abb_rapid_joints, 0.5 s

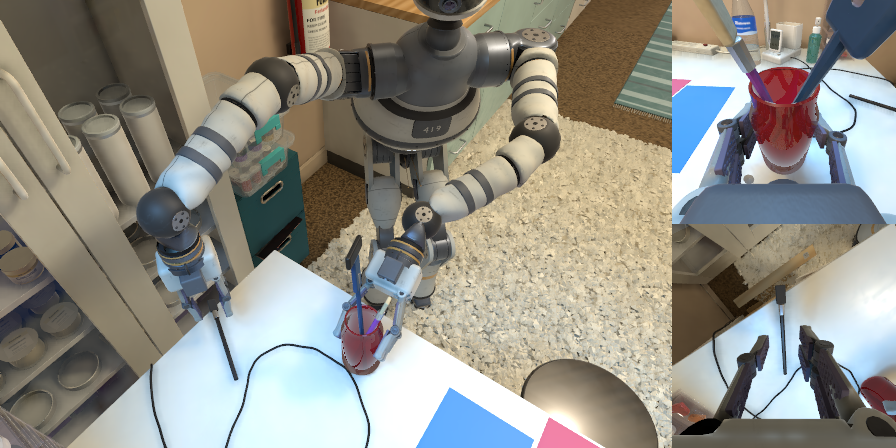R joints 147 26 -28 48 13 -74 -53, 486 -513 79, 2 4 -100, -23 97 3, 38. L joints 110 -16 75 56 -154 -32 79, 587 -266 73, 71 -60 -37, -64 -76 0, 65. Torso joints 374. Camera 929 -340 734, -67 8 -74, 15 99 -3
T_ROB_R: MoveAbsJ [146.6,25.6,-27.8,47.5,13.0,-73.6,-53.0], vmax, fine, tool0;
T_ROB_R: g_MoveTo 38.4;
T_ROB_L: MoveAbsJ [109.9,-16.2,75.3,56.0,-154.2,-31.5,79.3], vmax, fine, tool0;
T_ROB_L: g_MoveTo 65.3;
Set_torso [373.8];

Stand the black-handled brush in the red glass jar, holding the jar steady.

T_ROB_R: MoveAbsJ [146.8,24.9,-28.1,49.1,11.6,-71.9,-55.4], vmax, fine, tool0;
T_ROB_L: g_MoveTo 56.0;
